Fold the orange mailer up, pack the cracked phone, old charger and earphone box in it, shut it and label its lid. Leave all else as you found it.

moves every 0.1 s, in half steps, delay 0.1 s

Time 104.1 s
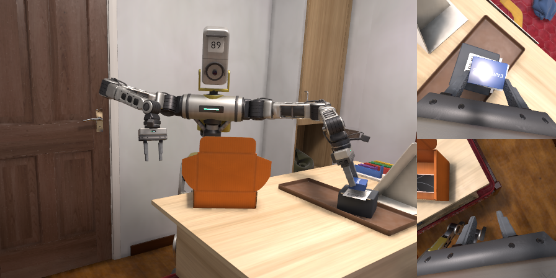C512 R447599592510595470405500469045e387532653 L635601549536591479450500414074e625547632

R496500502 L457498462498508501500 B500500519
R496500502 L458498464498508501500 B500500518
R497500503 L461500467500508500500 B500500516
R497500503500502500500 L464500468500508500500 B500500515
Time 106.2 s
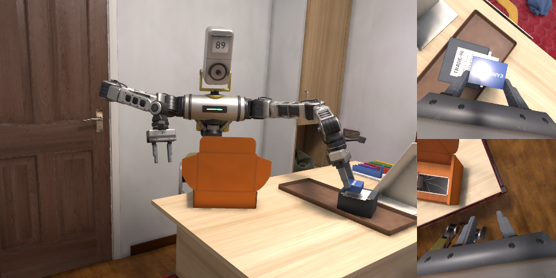C512 R457599587512595471408500460045e390534640 L629601544535591478447500415074e618546628

L465500520503516501500
L441502535503528503500
L419504545503540503500
L407504552503546503500
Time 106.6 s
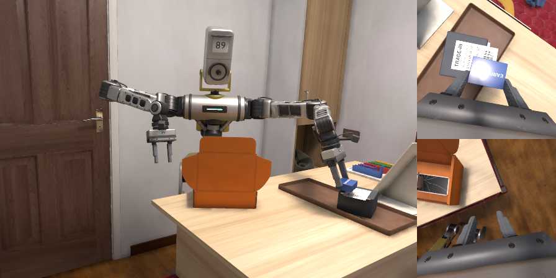C512 R457599587512595471408500460045e390534640 L619602550530592474434501425074e623546634

L401502558503548503500
L397502559503550501500
L397504559500550500500
L398504557500548500500
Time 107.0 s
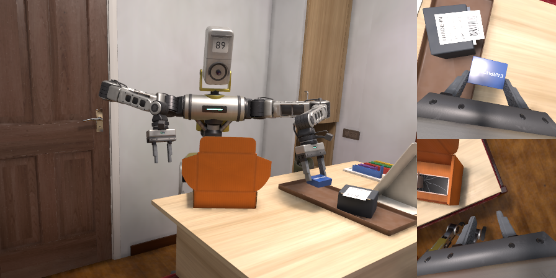C512 R457599587512595471408500460045e390534640 L598602562519592467411501454074e628546641

L398504557498546501500e503496507
L397504555496544502500e501496502
L396504551496538502500e492496486
L392504537498528501500e476496460
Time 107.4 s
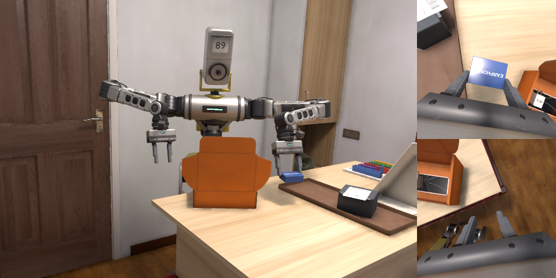C512 R457599587512595471408500460045e390534640 L579603573508592461402501482074e628546642

L389504521498518501500e457494438
L387504507e440488424
L386502496
L385502492
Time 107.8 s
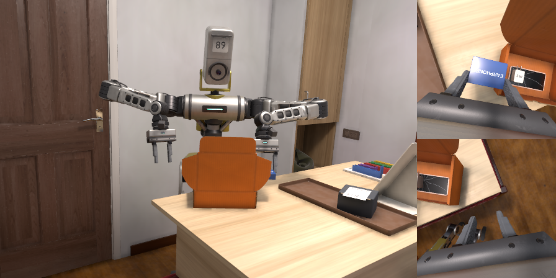C512 R457599587512595471408500460045e390534640 L555604578501591458400500497074e619544630

L383502493
L385502492
L387504492
L397514489
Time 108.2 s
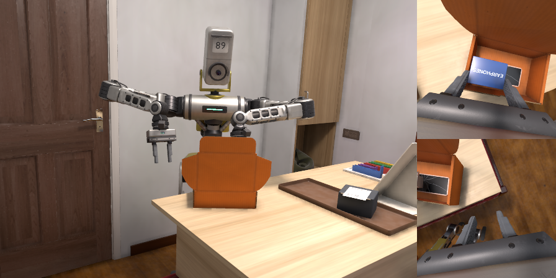C512 R457599587512595471408500460045e391534640 L529604577502591459400500496074e599543613

L412522489
L439526490
L465524491
L487514495
